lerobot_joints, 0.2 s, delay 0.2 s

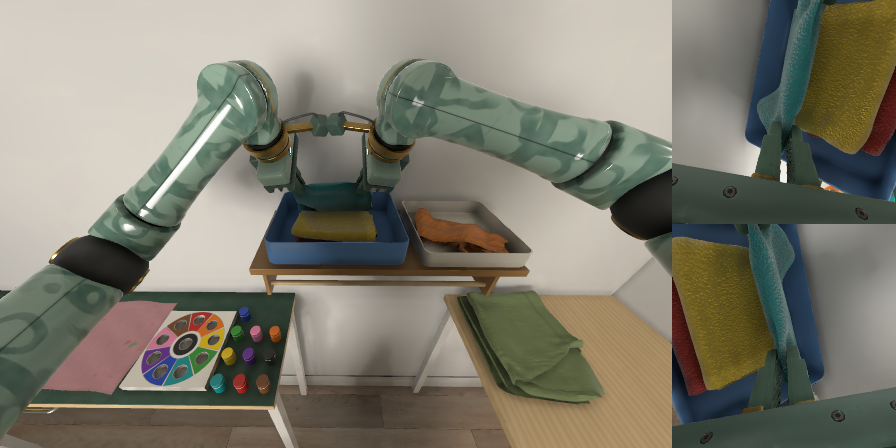R joints 105 26 -79 96 104 -99 8, 553 -54 1291, 56 19 -80, 82 -1 57, 8. L joints 81 17 -45 96 102 -134 12, 557 78 1287, 55 -20 -81, -83 1 -56, 8. Torso joints 432. Base. Head 0 34. Camera 126 0 1487, 82 0 -57, 0 -100 0
{"right_j1.pos": 105.2, "right_j2.pos": 25.6, "right_j3.pos": -78.8, "right_j4.pos": 95.9, "right_j5.pos": 104.1, "right_j6.pos": -99.2, "right_j7.pos": 8.3, "right_grip.pos": 8, "left_j1.pos": 81.0, "left_j2.pos": 17.1, "left_j3.pos": -44.5, "left_j4.pos": 96.2, "left_j5.pos": 101.8, "left_j6.pos": -134.1, "left_j7.pos": 12.2, "left_grip.pos": 7, "t1.pos": 431.9, "forward.pos": 0.0, "left.pos": 0.0, "turn_left.pos": 0.0, "pan.pos": 0.1, "tilt.pos": 34.4}

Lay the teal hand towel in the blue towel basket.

{"right_j1.pos": 105.8, "right_j2.pos": 25.8, "right_j3.pos": -79.6, "right_j4.pos": 96.3, "right_j5.pos": 110.3, "right_j6.pos": -101.1, "right_j7.pos": 10.1, "right_grip.pos": 4, "left_j1.pos": 82.2, "left_j2.pos": 18.5, "left_j3.pos": -46.7, "left_j4.pos": 97.1, "left_j5.pos": 110.0, "left_j6.pos": -137.1, "left_j7.pos": 18.1, "left_grip.pos": 4, "t1.pos": 431.2, "forward.pos": 0.1, "left.pos": 0.2, "turn_left.pos": 0.0, "pan.pos": 0.0, "tilt.pos": 34.5}
